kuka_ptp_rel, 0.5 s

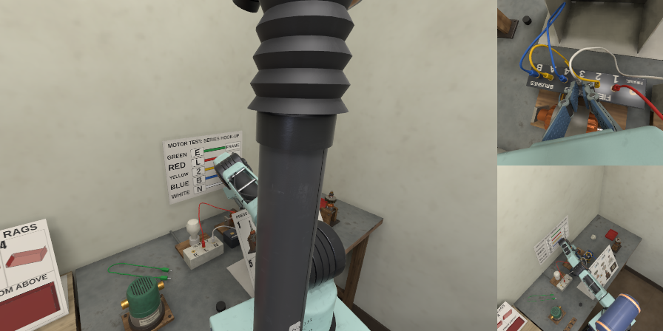R joints -1 80 -31 36 7 90 131, 597 -183 86, -43 -32 -84, -60 80 0, 11. Torso joints 407. Base. Camera -214 242 671, 84 -43 -34, -45 -89 2

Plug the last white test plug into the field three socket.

PTP_REL {A1 0.33, A2 1.29, A3 0.16, A4 -0.88, A5 0.14, A6 -0.39, A7 0.29}
GRIP(0.1)
